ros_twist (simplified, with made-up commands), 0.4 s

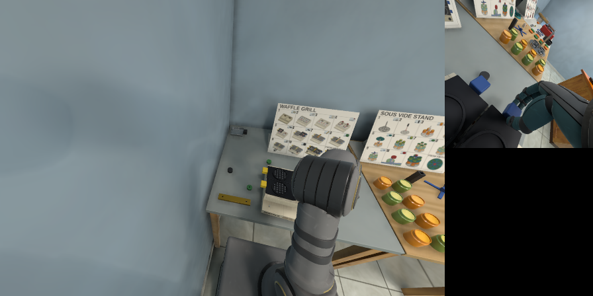R 397 -230 106, 2 15 -99, -7 -99 -15, 20, tips 12 22 104, 20 55 105, 5 55 105. Base. Camera 19 176 694, 69 15 -71, 21 -98 0

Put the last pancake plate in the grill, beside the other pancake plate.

twist: {linear: {x: 0.000, y: -0.001, z: -0.021}, angular: {x: 0.00, y: 0.00, z: 0.00}}
gripper: {position: 0.005}
thumb: {thumb_x: 0.000, thumb_y: 0.000, thumb_z: 0.000}
index: {index_x: 0.000, index_y: 0.000, index_z: 0.000}
middle: {middle_x: 0.000, middle_y: 0.000, middle_z: 0.000}
cmd_vel: {linear: {x: 0.000, y: 0.000}, angular: {z: 0.000}}
